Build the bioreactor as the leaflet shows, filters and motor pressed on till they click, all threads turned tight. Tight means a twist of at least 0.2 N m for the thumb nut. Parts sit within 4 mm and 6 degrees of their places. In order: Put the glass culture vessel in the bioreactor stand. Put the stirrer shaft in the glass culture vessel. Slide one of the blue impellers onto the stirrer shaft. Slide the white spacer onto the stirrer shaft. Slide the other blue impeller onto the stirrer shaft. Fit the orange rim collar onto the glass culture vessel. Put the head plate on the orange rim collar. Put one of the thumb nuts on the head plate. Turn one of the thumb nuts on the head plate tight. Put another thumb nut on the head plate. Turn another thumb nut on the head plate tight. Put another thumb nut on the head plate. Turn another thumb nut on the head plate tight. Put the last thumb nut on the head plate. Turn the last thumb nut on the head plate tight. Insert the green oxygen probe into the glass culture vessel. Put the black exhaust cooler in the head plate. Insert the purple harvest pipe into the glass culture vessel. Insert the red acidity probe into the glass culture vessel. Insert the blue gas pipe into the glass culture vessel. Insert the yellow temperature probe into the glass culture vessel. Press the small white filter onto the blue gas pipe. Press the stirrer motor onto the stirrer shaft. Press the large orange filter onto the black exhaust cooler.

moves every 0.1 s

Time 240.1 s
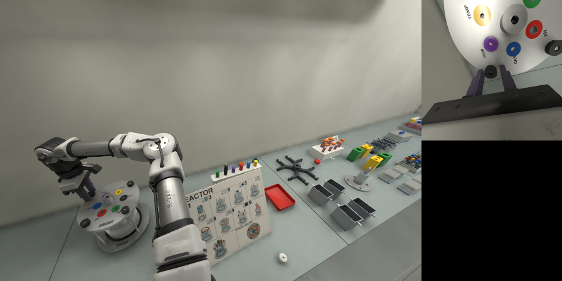C534 R372628335500600500534500406035e461566325

R500500501500452500500
R500500501500445500500
R500500500499444500500
R500500499499444500500
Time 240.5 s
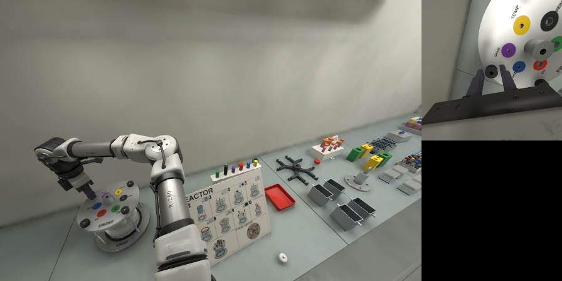C534 R372628335500600500590500456035e461568325

R500500500500444500500
R500500500500443500500
R500500500500443500500
R500500501500444500500
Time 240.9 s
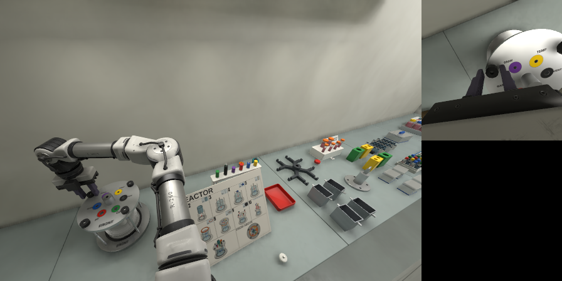C534 R372628335500600500593500537035e462571326

R500500501500444499500
R500500500499444499500
R500500499499444500500
R500500500499444500500
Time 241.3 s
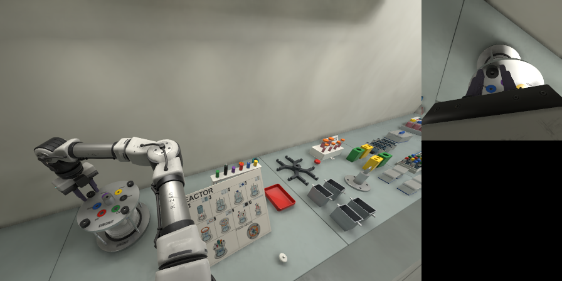C534 R372628335500600500535500594035e462572326

R500500501500444500500e500507501
R499500500500443500500
R500500500499443500500
R500500500499444500500
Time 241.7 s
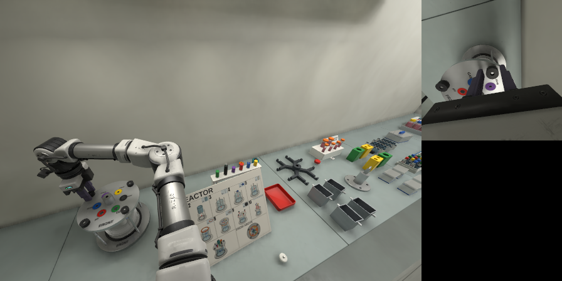C534 R372628335500600500454500589035e461575326

R500500500500444500500
R500500500500444500500
R500500500500444499500
R500500500500444499500
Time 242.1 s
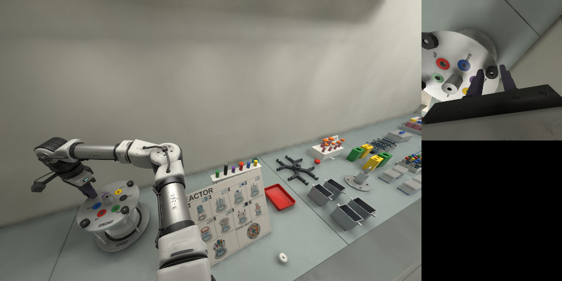C534 R372628335500600501403500526035e461576326

R500500500499443500500
R500500500499443500500
R500500500500444500500
R500500500500444500500
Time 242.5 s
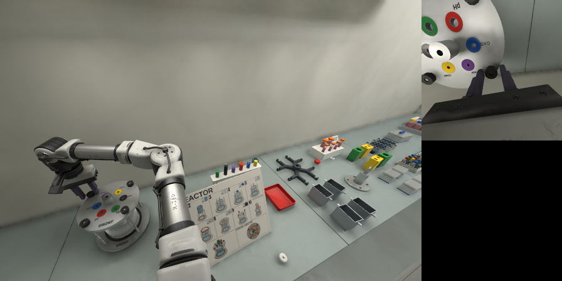C534 R372628335500600500416500445035e462577326

R500500500500446499485
R500500500500459499500
R500500500500475500500
R500500500500488500500
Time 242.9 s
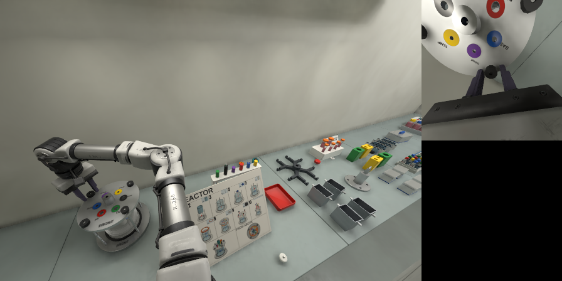C534 R372628335500600501463501407035e462577326

hold
hold
hold
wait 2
R500500499499508500500
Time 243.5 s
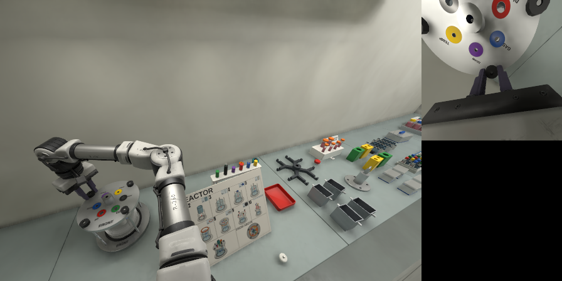C534 R372628336500600501466501406025e461577326

R500500499499518500500
R500500499500534500500e500503501
R500500499500548500500
R500500499500555501500
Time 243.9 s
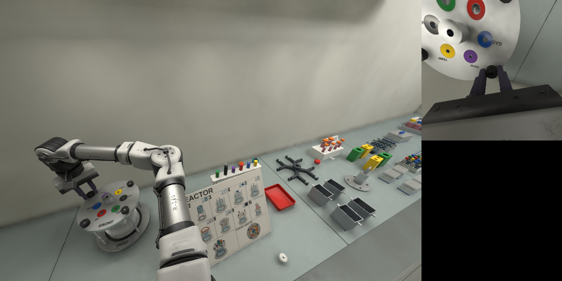C534 R372628336500600500428500431025e461578326

R500500499501557500500
R500500499500557500500
R499500500500557500500
R499500500501556500500
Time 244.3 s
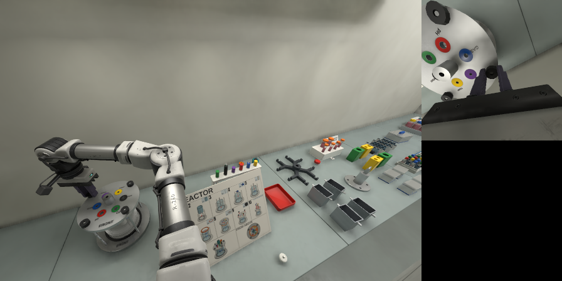C534 R372628335500600500400500508025e461577326

R500500500501556501500
R500500500501556501500
R500500500501557500500
R500500500501557500500
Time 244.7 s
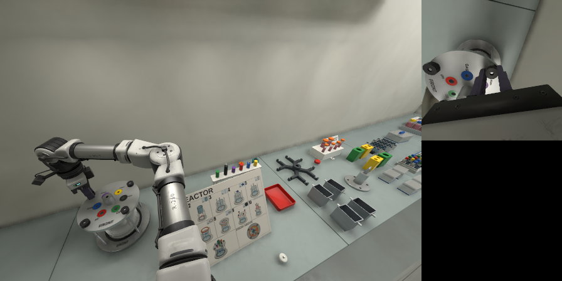C534 R372628335500600500439500580025e461575326

R500500500501556500500
R500500500501556500500
R500500500501556500500
R500500499501556500500
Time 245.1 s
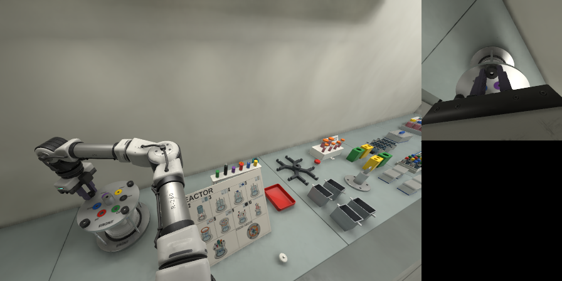C534 R372628336500600500518500598025e461573326

R501501499501557500500
R501501499501557500500
R501501499501556500500
R500501499501556500500e500498500
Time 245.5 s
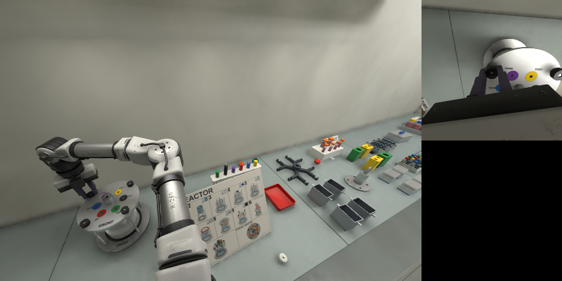C534 R372629336500600500585500552025e462571326

R500501499501556499500
R500501499501556499500
R500501499501556500500
R500501499501556500500
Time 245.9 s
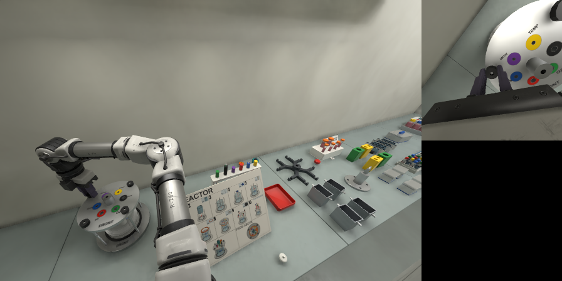C534 R372629336500600500596500472025e462570325

R500501499500557500500
R500501499500557500500
R500501499500554500511
R500501499500541500500
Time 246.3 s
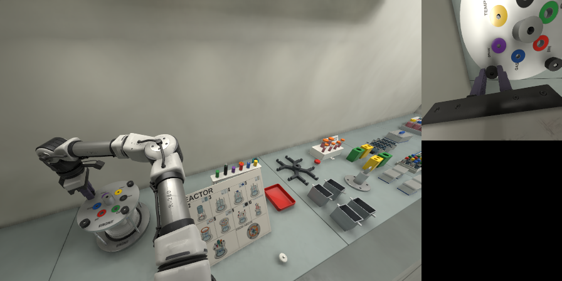C534 R372629336500600500544500410024e461567325

R499501499500524500500
R499501499500504500500
R500500500500487500500
R501499501500467500500
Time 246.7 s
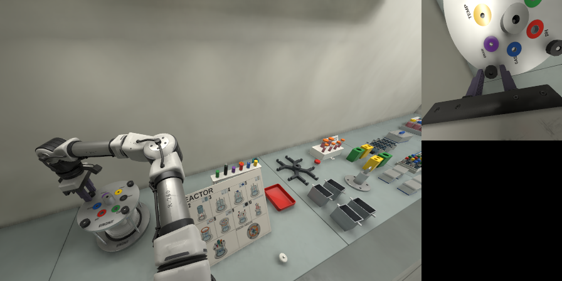C534 R372629335500600500534500406035e461566325

R500500501500452500500
R500500500500445500500
R500500500500444500500
R500500500500443500500
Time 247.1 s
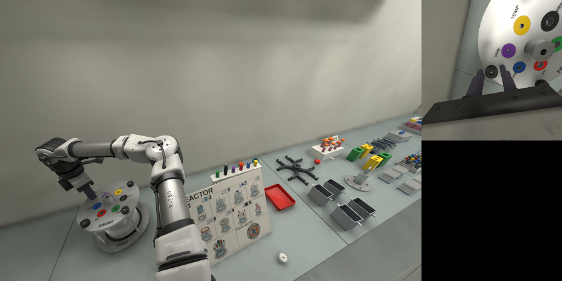C534 R372629335500600500589500455035e462569325

R500500500500443500500
R500500500499444500500
R500500500499444499500
R500500501500444500500e499507501
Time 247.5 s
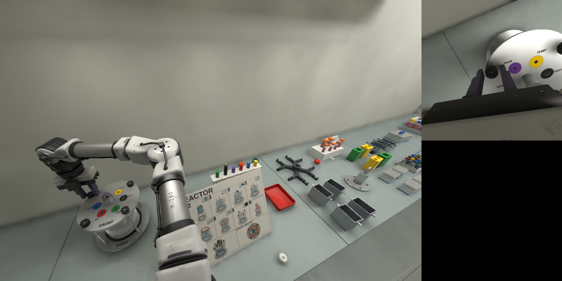C534 R372629335500600500593500537035e461571326

R500500500500444500500
R500500500500444500500
R500500500500443500500
R500500500499443500500
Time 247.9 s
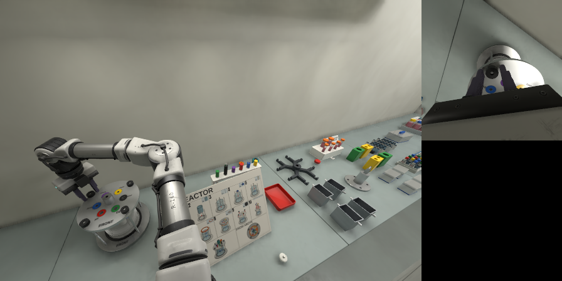C534 R372628335500600501535499594035e462573326

R500500500499444499500
R500500500500444500500
R500500500500444500500
R500500500499444500500
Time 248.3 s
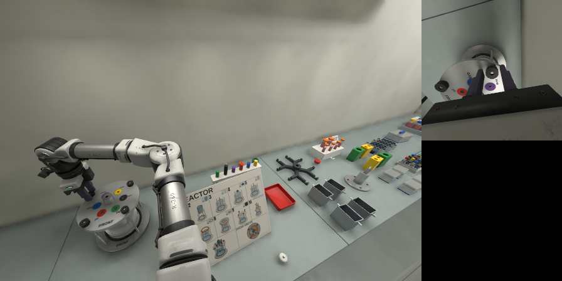C534 R372628336500600501454499589035e462574326

R500500500499444499500
R500500501500444500500
R499500500500443500500
R500500500500443500500
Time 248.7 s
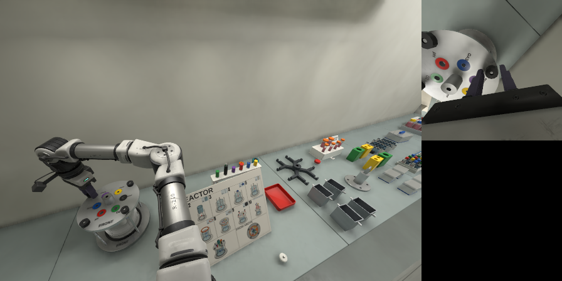C534 R372628336500600501403500525035e462576326

R500500500499444500500
R500500500499444499500
R500500500500444499500
R500500500500444500500
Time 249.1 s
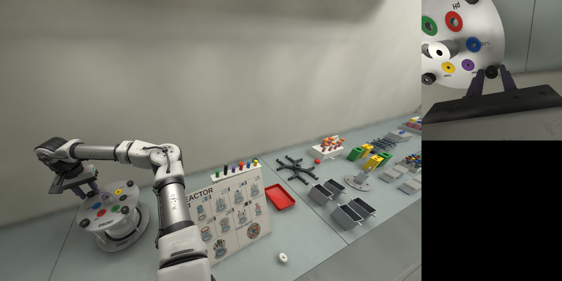C534 R372628336500600500416500445035e461576326

R500500500499446500485
R500500500500459500500
R500500500500474500500
R500500500500488500500
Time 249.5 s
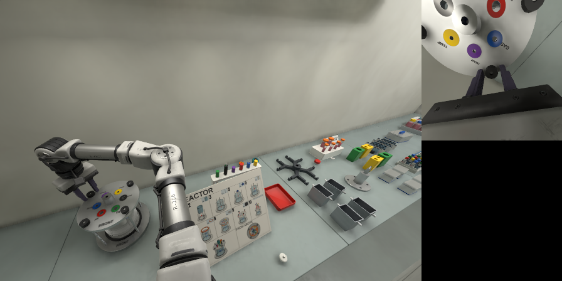C534 R372628336500600500463500407031e462577326

hold
R500500500
R500500500500500500500
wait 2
R500500500500508500500e499504501
